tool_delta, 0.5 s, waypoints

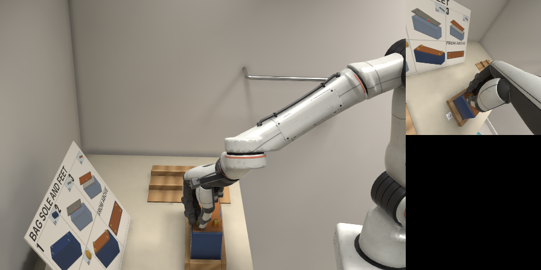R 17 722 964, -2 100 0, -51 -1 86, 6, tips 21 53 176, 34 79 178, 9 82 178, -14 57 91, -30 56 83. Base. Camera 862, 2 45 89, 100 -4 0

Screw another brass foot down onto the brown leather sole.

R501503503499499624494t501505499i499497499m500497499r500500498l500500499 B500500500
